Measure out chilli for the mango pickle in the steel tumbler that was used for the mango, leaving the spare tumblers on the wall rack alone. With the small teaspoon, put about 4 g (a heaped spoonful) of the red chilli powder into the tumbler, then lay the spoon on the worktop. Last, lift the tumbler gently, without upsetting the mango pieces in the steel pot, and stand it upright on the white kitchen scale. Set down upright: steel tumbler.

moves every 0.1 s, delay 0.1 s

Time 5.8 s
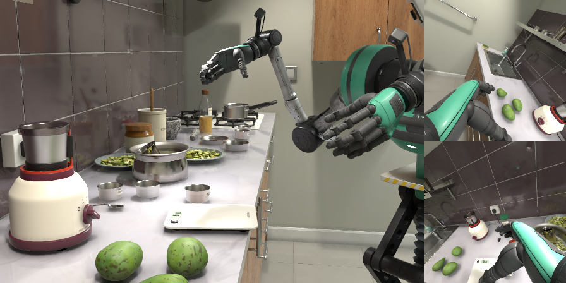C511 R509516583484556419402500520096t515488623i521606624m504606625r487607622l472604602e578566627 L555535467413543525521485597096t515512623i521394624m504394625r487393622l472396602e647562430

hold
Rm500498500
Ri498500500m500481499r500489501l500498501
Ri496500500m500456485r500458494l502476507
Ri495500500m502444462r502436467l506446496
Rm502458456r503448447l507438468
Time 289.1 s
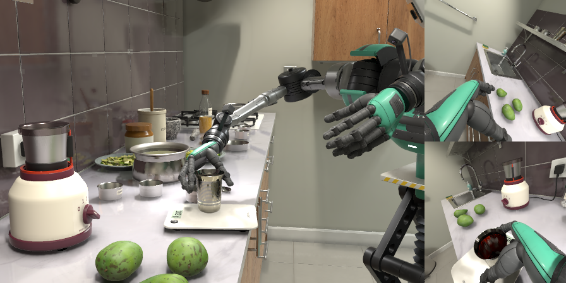C511 R499582539532564430409500458092t515493624i524600626m506600626r490540566l479540560e566528637 L555535467413543525521485597096t515512623i521394624m504394625r487393622l472396602e647562430

Rt500505500i500497500m500496500
hold
Rm500496500
Rt500504500i500498500m500496500
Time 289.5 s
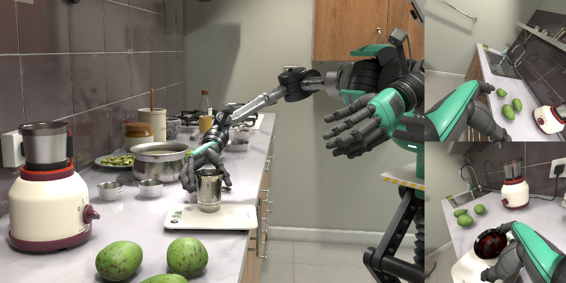C511 R499582539532564430409500458083t515498625i524597626m506597626r490540566l479540560e566528637 L555535467413543525521485597096t515512623i521394624m504394625r487393622l472396602e647562430

Rt500504500i500497500m500496500
Rt500504500m500496500
Rt500504500i500498500m500496500
Rt500504500i500498500m500495500
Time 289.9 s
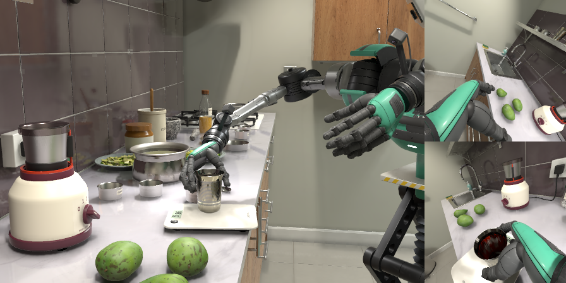C511 R499582539532564430409500458076t515502625i523594626m506592626r490540566l479540560e566528637 L555535467413543525521485597096t515512623i521394624m504394625r487393622l472396602e647562430

Rt500504500m500495500
Rt500504500i500498500m500495500
Rt500504500m500495500
Rt500504500i500498500m500495500
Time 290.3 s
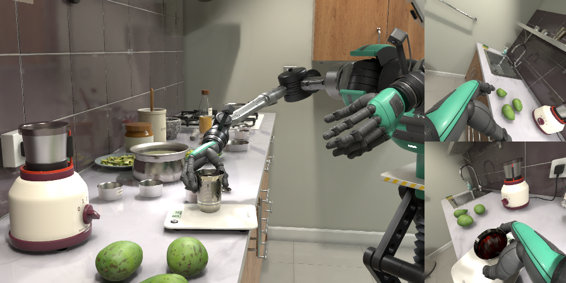C511 R499582539532564430409499458068t515507625i523592626m506587626r490540566l479540560e566528637 L555535467413543525521485597096t515512623i521394624m504394625r487393622l472396602e647562430

Rt500504500m500495500
Rm500500499
Rt500499500i500498500
hold
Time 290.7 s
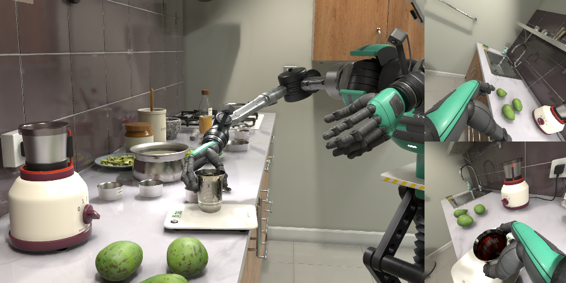C511 R499582539532564430409500458064t515509625i523591626m506585625r490540566l479540560e566528637 L555535467413543525521485597096t515512623i521394624m504394625r487393622l472396602e647562430

Ri500498499
Rt500499500
Ri500497500
Ri500495500
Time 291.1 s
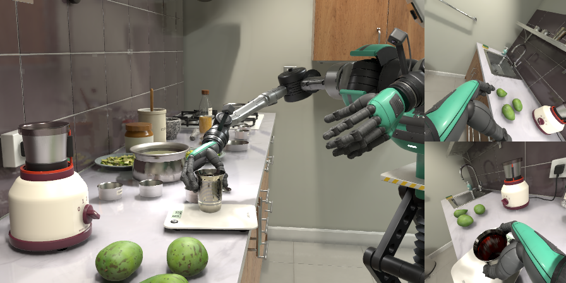C511 R499582539532564430409500458064t515508625i523588625m506585625r490540566l479540560e566528637 L555535467413543525521485597096t515512623i521394624m504394625r487393622l472396602e647562430

Ri500495500
Ri500496500
Ri500495500
Ri500499500
